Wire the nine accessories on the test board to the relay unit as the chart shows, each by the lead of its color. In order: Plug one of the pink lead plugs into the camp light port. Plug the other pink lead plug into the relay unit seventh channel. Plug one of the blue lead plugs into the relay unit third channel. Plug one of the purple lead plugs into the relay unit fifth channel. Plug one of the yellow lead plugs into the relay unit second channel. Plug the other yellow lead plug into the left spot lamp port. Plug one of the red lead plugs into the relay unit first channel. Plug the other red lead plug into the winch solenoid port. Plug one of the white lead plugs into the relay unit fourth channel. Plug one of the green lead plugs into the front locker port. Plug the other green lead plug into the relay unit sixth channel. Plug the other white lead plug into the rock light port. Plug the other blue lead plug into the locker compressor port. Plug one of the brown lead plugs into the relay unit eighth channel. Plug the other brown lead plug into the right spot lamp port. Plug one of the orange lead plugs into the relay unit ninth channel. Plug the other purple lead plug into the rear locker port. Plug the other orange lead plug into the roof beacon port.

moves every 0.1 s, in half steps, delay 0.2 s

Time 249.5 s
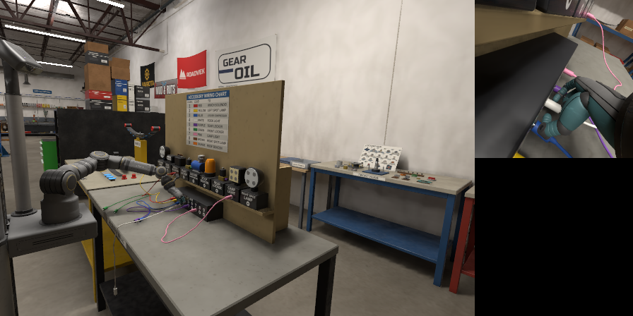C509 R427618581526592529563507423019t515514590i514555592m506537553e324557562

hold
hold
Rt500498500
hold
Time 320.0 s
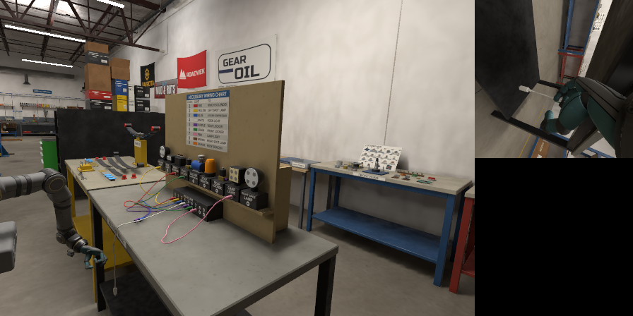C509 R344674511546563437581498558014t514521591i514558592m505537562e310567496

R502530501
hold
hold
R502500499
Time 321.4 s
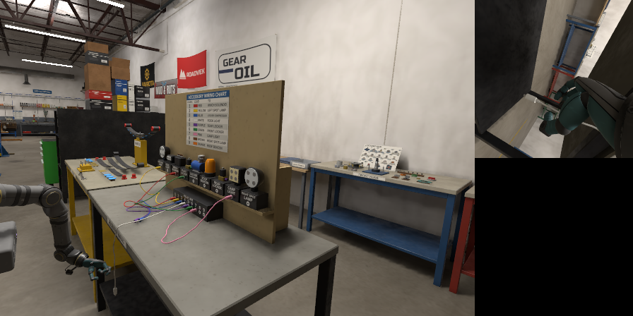C509 R351686512567550445564500577018t514518591i514561592m505537562e304584496

R537528500491466490500
R527518499494478493500
R515510500
hold
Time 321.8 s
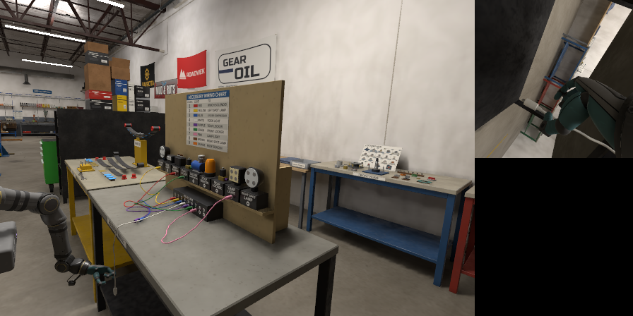C509 R358691513580542456548501588018t514518591i514561592m505537562e302591495

hold
hold
R512516493t500501500
R523534486t500503499i500497499m500500499
R530544482t500501500i500498500m500499500
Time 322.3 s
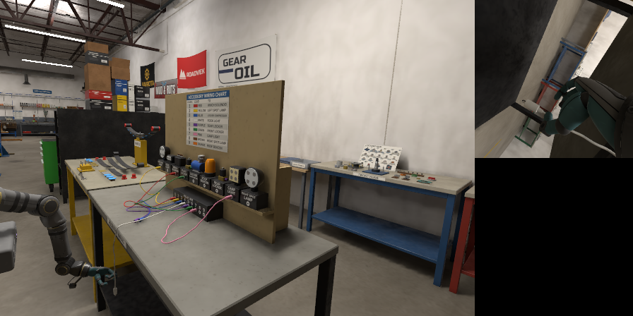C509 R359692513582540459545501590018t514518591i514561592m505537562e302593494

R532542479t500504499i500496499m500500499
R532532481t500499500i500500501m500500501
R531524483t500499500i500501500
R522516488t500499500
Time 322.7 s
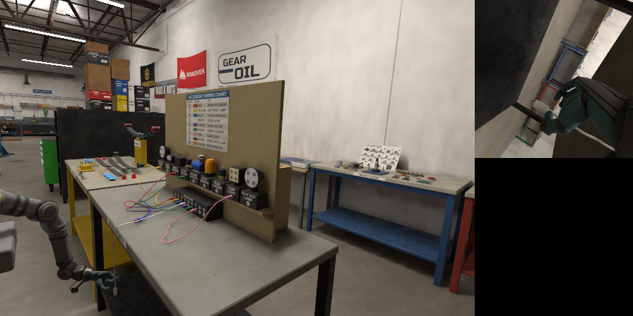C509 R363697511582540458545501589015t514520590i514559591m505536562e303599491

hold
R505504497
Rt500502500i500497500
Rt500504500i500495500
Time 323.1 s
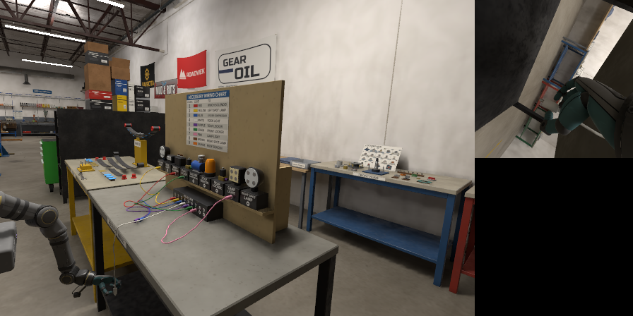C509 R366700509582540459545501589015t514520590i514559591m505537563e304603488

hold
Rt501503500i501495500
Rt501502500i501495500
Rt500502500
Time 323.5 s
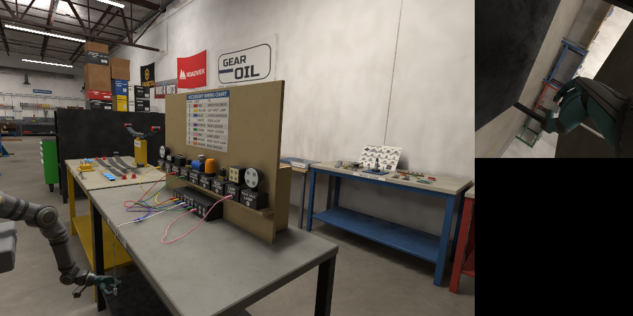C509 R366700509582540459545501590011t514523590i514556591m505537563e304603488

Rt500502500i500495500
Rt500503500i500495500
Rt500503500i500495500
Rt500501499i500498499m500500499
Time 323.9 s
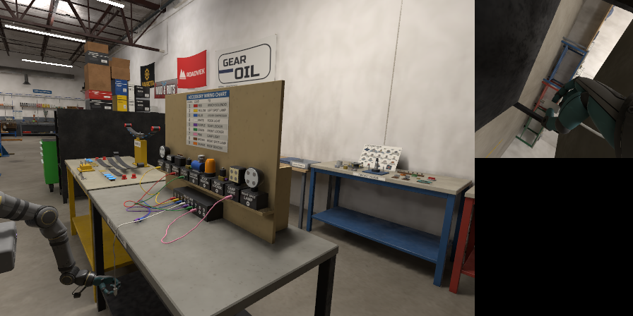C509 R366700509582540459545501590006t515525590i515551592m505537563e304603488

Rt501507496i502493495m500500497
Rt502513493i503488492
Rt502514493i503488492m500500497
Ri503487493m500500497
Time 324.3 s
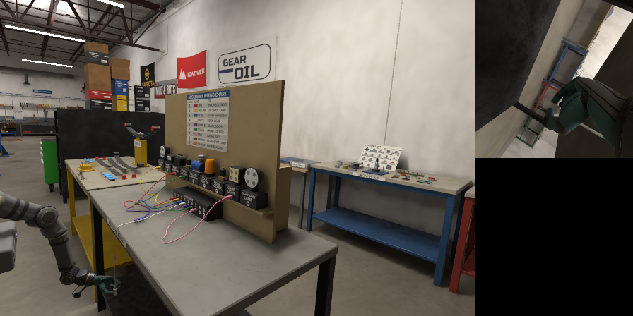C509 R366700509582540459545501590004t515526590i515549592m505537562e304603488

Rt500510496i502491495
Rt500507497i501493496m500500497
hold
Rm500500497
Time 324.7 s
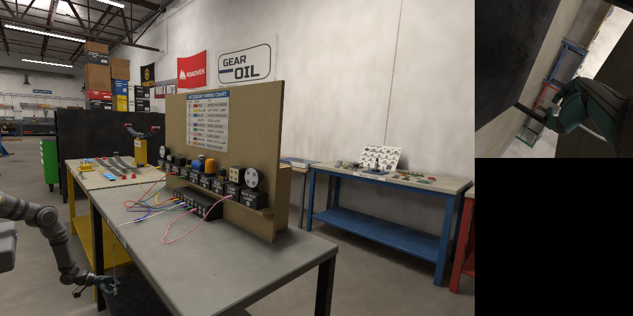C509 R366700509582540459545501590003t515526590i515548592m505537558e304603488

hold
Rt500506498i501495497
Rt500502499i500498499m500500501
Rt500499500i500501500
Rt500498500
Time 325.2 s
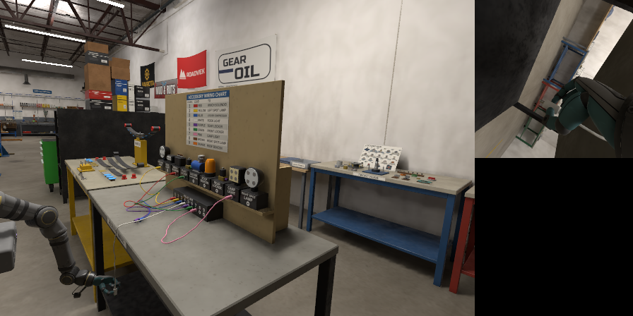C509 R366700509582540459545501590004t515526590i515548592m505537555e304603488

Rt500497500i500502500
Rt500497500i500503500
Rt500496500i499506500m500500501
Rt500498500i499506500m500500504
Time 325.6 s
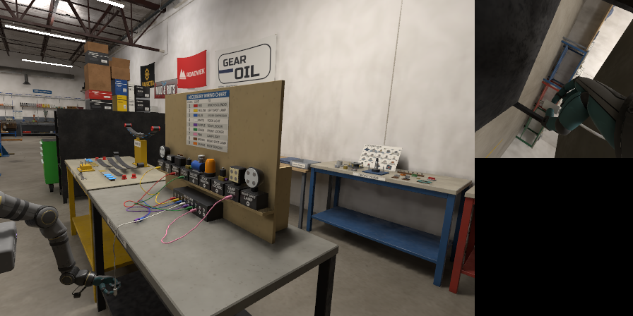C509 R366700509582540459545501590006t515524590i515550592m505537556e304603488

Rt499500500m500500505
Rt500501500m500500505
hold
R504500499
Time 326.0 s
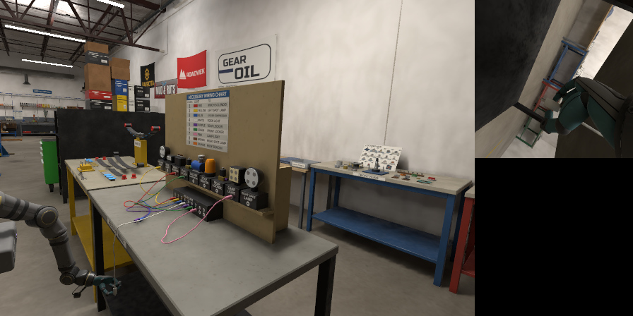C509 R366700509582540459545501590012t515521590i514556592m505537559e304603488

R506500498t500503500i500497500m500500501
Rt500505500i501494500
hold
Ri501494500
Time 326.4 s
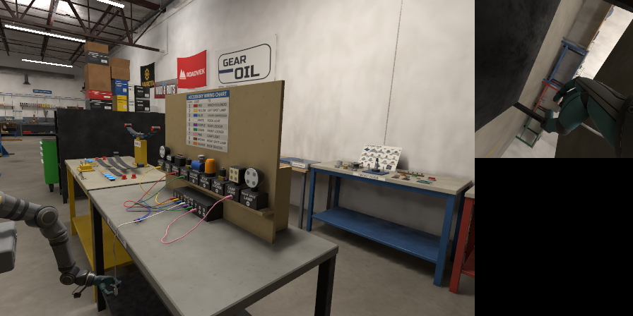C509 R367701509582540459545501590011t515522590i514556592m505537562e304603488

Ri501494500
Rt500497500i500499499
Rt501504497i501495496m500500499
Rt501511494i502490493m500500497
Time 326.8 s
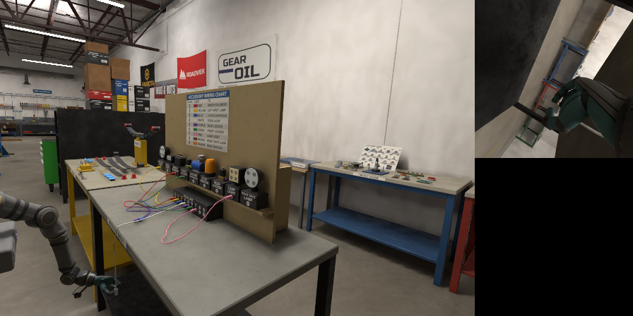C509 R367701509582540459545501590004t515526591i515550593m505536562e305603488

Rt502515492i503487492
Rt501514493m500500497
Rt501511495i502489494m500500497
Rt500506498i501493497
